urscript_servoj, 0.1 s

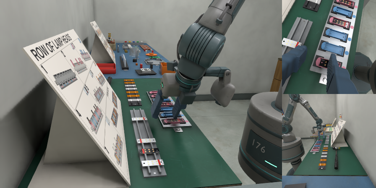R joints 0 26 121 -41 47 -43, 458 -120 37, -10 -48 -87, -97 26 -3, 49. Torso joints 76. Base. Camera 783 358 310, -38 -85 -35, -91 40 2
servoj([0.0033, 0.4553, 2.1160, -0.7149, 0.8185, -0.7441])
rq_move(117)
set_torso([0.076])
set_base([0.000, 0.000, 0.0000])

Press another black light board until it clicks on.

servoj([-0.0001, 0.4884, 2.1184, -0.7433, 0.8010, -0.7054])
set_base([0.000, 0.000, 0.0002])
